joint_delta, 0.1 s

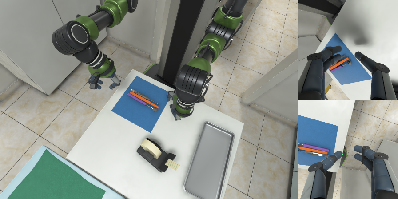R joints -18 26 82 38 -111 92, 566 -13 108, 3 -7 -100, 48 -87 8, 29, tips 0 -23 145, 12 22 146, -12 22 146. L joints 6 1 109 -10 -98 -139, 442 241 60, -26 -32 -91, 59 69 -42, 32, tips 0 25 145, 12 -24 146, -12 -25 147. Torso joints 707. Base. Camera 749 303 669, -39 -23 -89, -61 79 7

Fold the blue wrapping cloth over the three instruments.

R492470539505509524501t500500500i500500500m500500500 L499488516485491556501t500500500i500500500m500500500 B500500500
